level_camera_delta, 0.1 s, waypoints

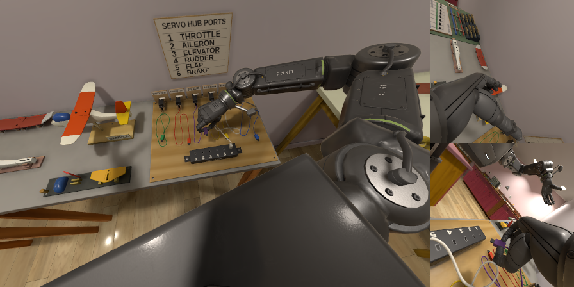R -40 414 286, -39 91 -16, -73 -41 -55, 3, tips 15 28 91, 15 49 92, 5 38 53, -9 36 47, -18 35 43. L -366 129 211, 33 25 91, 88 -43 -20, 81, tips 13 10 103, 18 -89 104, 3 -89 105, -11 -90 102, -24 -88 86. Base. Head -26 60. Camera 490, 0 87 49, 100 0 0

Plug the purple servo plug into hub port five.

R520497487517481521498t499507497i501493496m500500500r500500500l501499501 L500500500500500500500 B500500500 E500499
